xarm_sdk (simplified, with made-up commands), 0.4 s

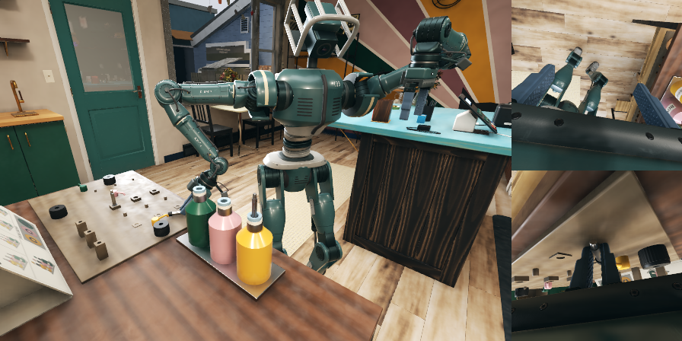R 163 -525 826, 5 -66 -75, 100 9 -1, 12. L 401 142 1194, 0 0 -100, 47 -88 0, 110. Base. Camera 984 -482 1307, -89 25 -38, 26 97 2
right.set_servo_cartesian([163.3, -524.5, 825.7, -179.6, 41.4, 95.2])
right.set_gripper_position(92)
left.set_servo_cartesian([400.6, 142.1, 1194.2, -179.8, 0.0, 27.9])
left.set_gripper_position(850)
base.move(0.0, 0.0, 0.0)

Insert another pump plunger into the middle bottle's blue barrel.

right.set_servo_cartesian([163.3, -524.6, 828.7, -179.6, 41.4, 95.2])
right.set_gripper_position(0)
